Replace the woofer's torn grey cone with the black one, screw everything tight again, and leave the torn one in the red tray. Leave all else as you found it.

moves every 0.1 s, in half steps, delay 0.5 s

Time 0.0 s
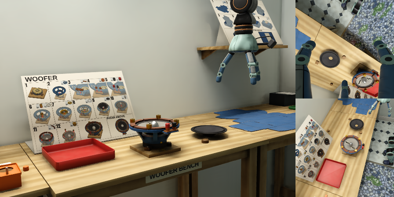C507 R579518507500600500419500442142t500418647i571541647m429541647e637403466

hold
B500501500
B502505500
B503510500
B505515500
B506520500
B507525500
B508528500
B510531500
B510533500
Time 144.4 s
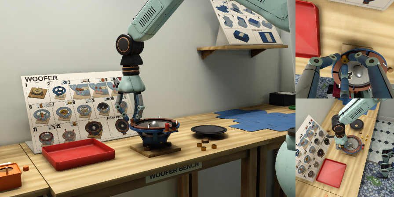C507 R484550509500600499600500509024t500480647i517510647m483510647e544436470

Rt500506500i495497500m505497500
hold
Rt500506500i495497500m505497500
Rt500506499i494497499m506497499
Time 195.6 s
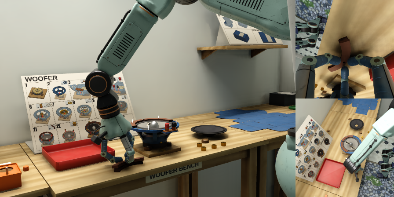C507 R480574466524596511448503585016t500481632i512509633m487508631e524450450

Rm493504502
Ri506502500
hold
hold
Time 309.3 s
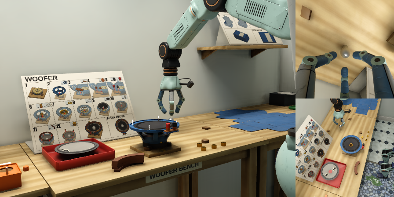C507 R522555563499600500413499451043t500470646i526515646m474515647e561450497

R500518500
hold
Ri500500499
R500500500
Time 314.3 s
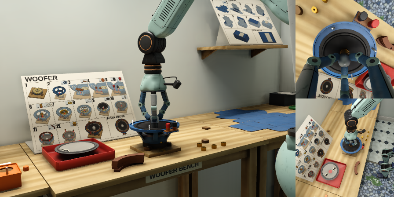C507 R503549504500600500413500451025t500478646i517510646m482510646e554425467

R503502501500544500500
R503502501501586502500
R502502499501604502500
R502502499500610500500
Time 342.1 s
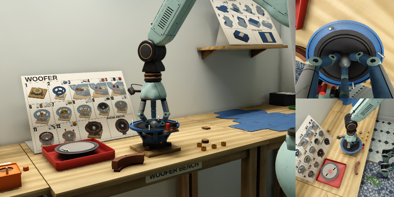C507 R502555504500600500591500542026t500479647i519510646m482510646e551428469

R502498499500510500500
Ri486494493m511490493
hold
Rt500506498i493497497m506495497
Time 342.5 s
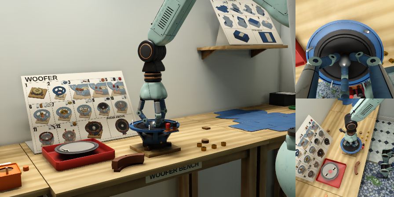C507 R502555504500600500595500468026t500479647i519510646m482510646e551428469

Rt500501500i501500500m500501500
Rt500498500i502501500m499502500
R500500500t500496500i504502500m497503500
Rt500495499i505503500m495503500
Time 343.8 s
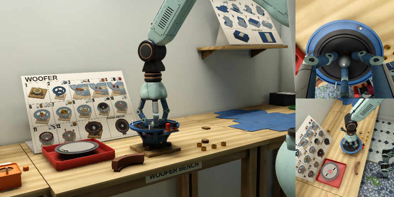C507 R503555504500600500591500459039t500472646i524513646m476514647e551428469

R500500500500392500500
R500500500500392500500
R500500500500392500500
R500500500500394500500
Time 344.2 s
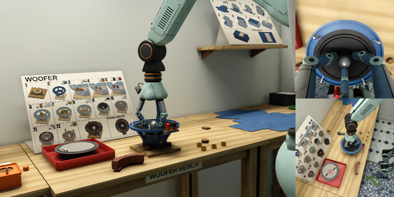C507 R503555504500600500598500522039t500472646i524513646m476514647e551428469

R500500500500394500500
R500500500500392500500
R500500500499392498500
R500500500501394497500
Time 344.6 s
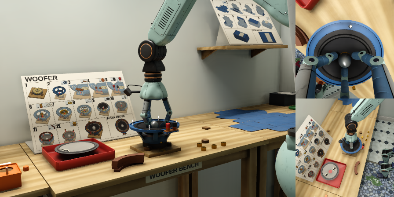C507 R503555504500600500551500586039t500472646i524513646m476514647e551428469

R500500500500394500500
R500500500500392500500
R500500500500394500500
R500500500500392500500
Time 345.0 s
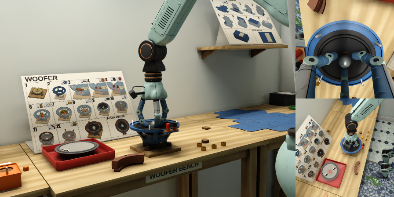C507 R503555504499600500471500596039t500472646i524513646m476514647e552428469

R500500500500394500500
R500500500502392499500
R500500500502392499500
R500500500500394500500
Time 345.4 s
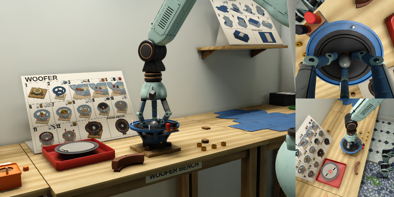C507 R503555504500600500411500545039t500472646i524513646m476514647e551428469

R500500500499394498500
R500500500500394500500
R500500500500394500500
R500500500502394499500
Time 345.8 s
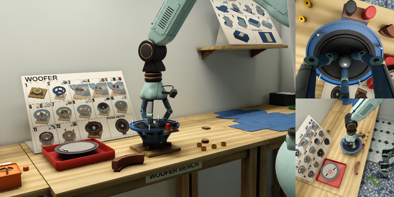C507 R503555504500600500406500465039t500472646i524513646m476514647e551428469

R500500500502392499500
R500500500500394500500
R500500500500418500500
R500500500500460500500
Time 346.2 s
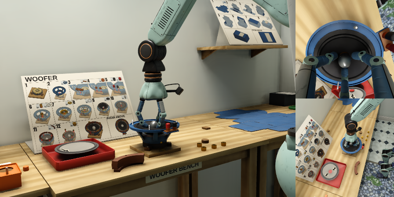C507 R503555504500600500461500408039t500472646i524513646m476514647e551428469

R500500500500490500500
R500500500
hold
R500500500500500500500t500504500i496498500m504498500
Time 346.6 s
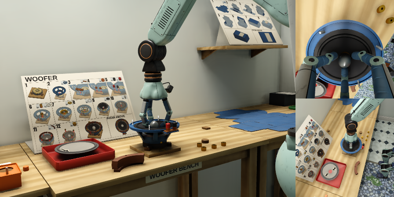C507 R503555504500600500539500408039t500472646i524513646m476514647e551428469

hold
Rt500504500m504498500
Rt500504500i496498500m504497500
Rt500504500i496498500m504497500
Rt500499500m504497500
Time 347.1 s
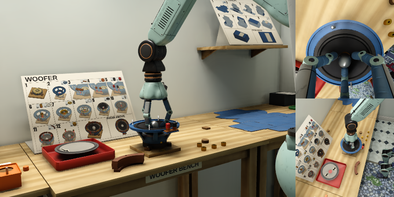C507 R503555504500600500555500417039t500472646i524513646m476514647e551428469

R500500500500524500500t500501500i499500500m502499499
R500500500500566500500t500505498i494497497m507496496
R500500500500596500500t500510496i489494495m511493494
R500500500500606500500t500512495i486493493m513491493
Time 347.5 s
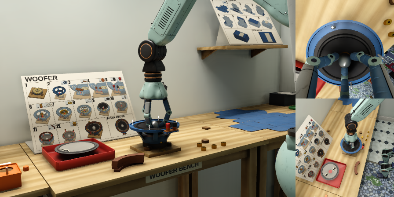C507 R503555504500600500555500417030t500477646i520511646m480512647e551428469

R500500500500606500500
R500500500500606500500t500510496
R500500500500606500500
R500500500500606500500i487495494m513490493
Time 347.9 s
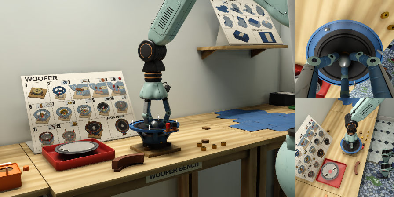C507 R503555504500600500535500406028t500477647i519510647m482511647e551428469

R500500500501606502500
R500500500501604502500
R500500500498606501500
R500500500498606501500
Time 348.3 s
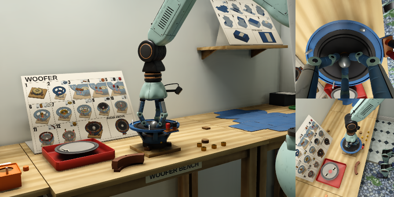C507 R503555504500600500457500410025t500479646i518509646m482511646e551428469

R501500502500606500500
R500500500500606500500
R500500500500606500500
R501500502500604500500
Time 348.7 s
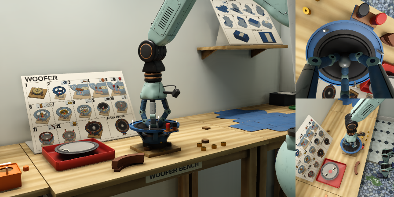C507 R503555504500600501405500468025t500479646i518509646m482511646e551428469

R503500501501606502500
R502500499501606502500
R502500499500606500500i486495493m512490493
R502500499498604501500i485497493m511488493
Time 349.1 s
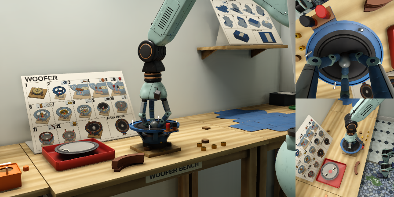C507 R502556504500600500412500547025t500479646i518510646m482511646e551428469

R502500499500604500500
R502500499500606500500i483501494m508484494
R502500499501606502500i482503494m507482494
R502500499501608502500m505480494
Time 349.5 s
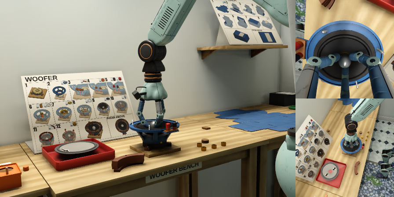C507 R502556504500600500472500596025t500479646i519509646m483512646e551428469

R502500496500608500500
R501500494497606499500i488500496
R498500497500584500500i491495496m503481494
R497502499500542500500
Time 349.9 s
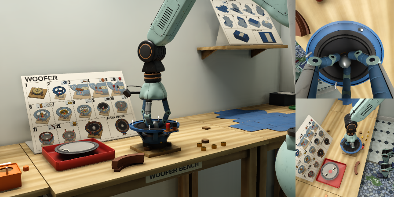C507 R502556504500600500548500588025t500479646i520506646m486516646e551428469

Rt501512495i485497494m506484494
hold
hold
Rt500506498i492499497m505494497
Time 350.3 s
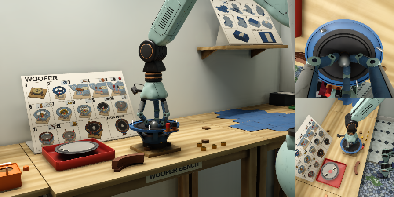C507 R503555504500600500597500526025t500477646i516512646m486513646e551428470

Rt500499500i500500501m501500500
Rt500498500i502501500m498501500
Rt500496500i504502500m496501500
Rt500494500i505504500m493503500
R500500500t500495500i506504500
Ri504503500m496502500
Ri502501500
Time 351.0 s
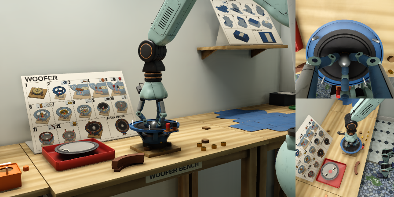C507 R503555504500600500600500508027t500477647i518510646m482512646e551428469

R500488500
R500464500
R500442500
R500428500
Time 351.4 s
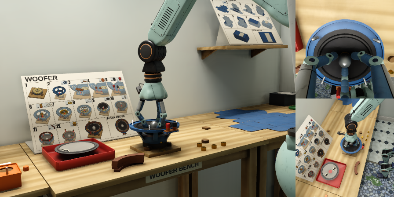C507 R503556504500600500600500508039t500472647i523513646m477514647e551428469

R500442500
R500474500
R500494500
hold
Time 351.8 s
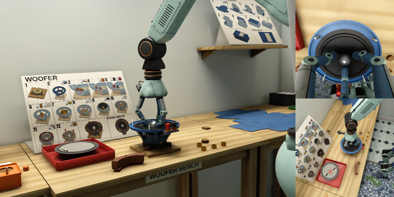C507 R503552504500600500600500508042t500471647i525514646m475515647e553426468

hold
Rt500498501i502501501m497501501
Rt500485504i513508504m487507504
Rt500470504i529517504m470517504
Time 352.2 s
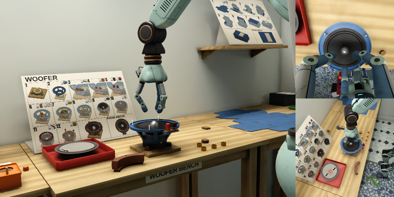C507 R503541504500600500600500508042t500471647i525514646m475515647e557421465

Rt500457500i539523500m461523500
Rt500462496i534520496m466520496
hold
Rm491505497
Rt500497499
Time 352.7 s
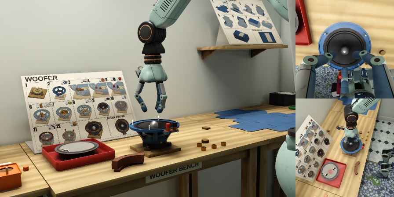C507 R503541504500600500600500508050t500467648i528516648m472516648e557421465

hold
hold
hold
Rt500512500i489494500m510494500
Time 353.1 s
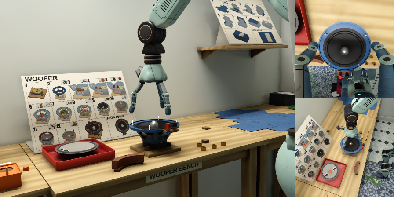C507 R503541504500600500600500508141t500421647i568539648m432539648e557421465

Rt500513500
Rt500512500i490494500m509495500
Rt500507499i491495499m508495499
Rt500505500i490494500m509495500
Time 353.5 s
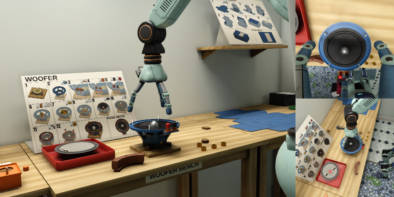C507 R503541504500600500600500508142t500418646i571541646m429541647e557421465

Rt500505500i490494500m509495500
Rt500506500i489494500m510494500
Rt500507500i490494500m509494500
Rt500508500i490494500m510494500
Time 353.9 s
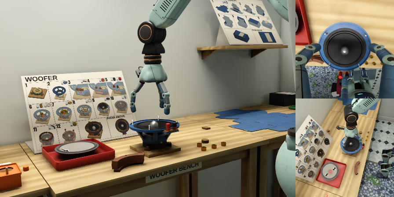C507 R503541504500600500600500508122t500432647i559534647m440535647e557421465

Rt500508500i490494496m510494499
Rt500508500i490494492m510494495
Rt500508500i489494488m510494491
Rt500508500i489494489m512494487
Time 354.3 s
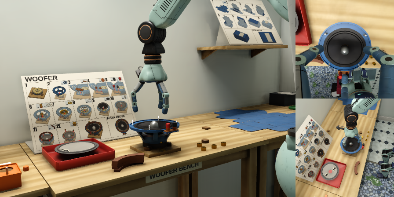C507 R503541504500600500600500508099t500439646i547527647m451528647e557421465

Rt500512494i491494493m510494490
Rt500512491i497498497m508495494
Rt500512488i497498499m503498498
Rt500512491i498499500m503499500
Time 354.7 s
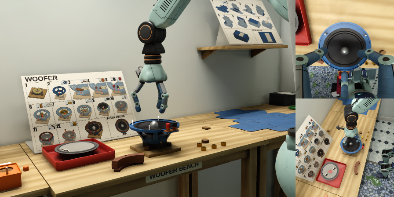C507 R503541504500600500600500508073t500448646i534520641m463521644e557421465

Rt500509495i499500500m501500500
Rt500500503i497498499m504498499
Rt500494504i499500500m501500500
Rt500499498
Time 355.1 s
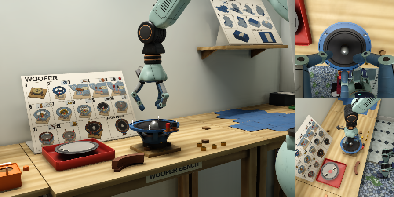C507 R503541504500600500600500508047t500463640i525514633m475514633e557421465

Rt500503496
Rt500505496m499500500
Rt500504499
R492500486500482500500
